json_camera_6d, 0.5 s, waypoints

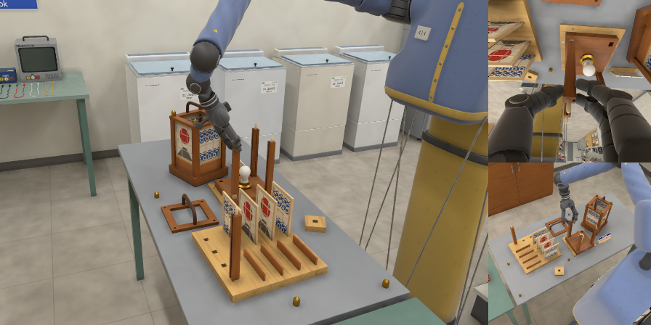R -31 -64 1483, 43 72 55, -39 -40 83, 16, tips 0 -20 176, 15 19 177, -15 18 178. Base. Camera 1620, 4 -91 -42
{"arm": {"position": [-0.031, -0.064, 1.483], "rotation": [-0.813, 0.571, -0.109, -0.392, -0.401, 0.828], "gripper": 0.016, "thumb": [0.000, -0.020, 0.176], "index": [0.015, 0.019, 0.177], "middle": [-0.015, 0.018, 0.178]}, "base": [0.000, 0.000, 0.000]}

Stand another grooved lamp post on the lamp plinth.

{"arm": {"position": [-0.033, -0.051, 1.488], "rotation": [-0.814, 0.570, -0.110, -0.392, -0.400, 0.828], "gripper": 0.002, "thumb": [0.000, -0.007, 0.170], "index": [0.015, 0.009, 0.174], "middle": [-0.015, 0.007, 0.174]}, "base": [0.000, 0.000, 0.000]}
